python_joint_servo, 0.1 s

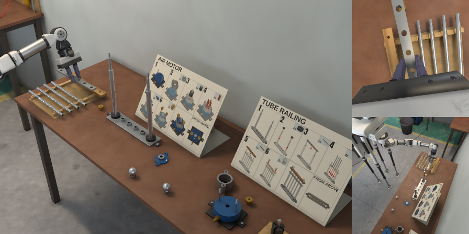R joints -59 67 67 72 98 98 78, 805 191 99, 2 -36 -93, -100 -5 -1, 25. Torso joints 659. Base. Camera -95 -1387 1117, 58 57 -58, 70 -71 0
arm.servo_j([-1.026, 1.174, 1.177, 1.253, 1.715, 1.717, 1.370])
arm.gripper.move(0.025)
torso.move(0.659)
base.move(0.000, 0.000, 0.000)

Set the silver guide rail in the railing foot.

arm.servo_j([-1.028, 1.188, 1.162, 1.388, 1.675, 1.761, 1.238])
arm.gripper.move(0.011)
